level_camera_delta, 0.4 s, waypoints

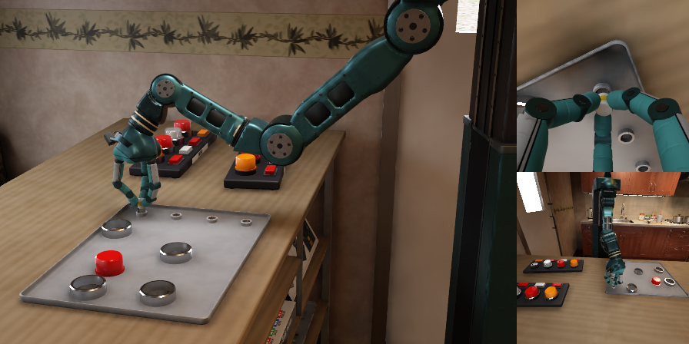R -256 523 1409, 0 100 0, 94 0 35, 10, tips 0 -12 151, 12 7 151, -13 7 151. Base. Camera 1405, 0 31 95, 100 1 0

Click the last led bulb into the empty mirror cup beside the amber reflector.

R502482504500501500536t500536471i458476454m543475453 B500500500
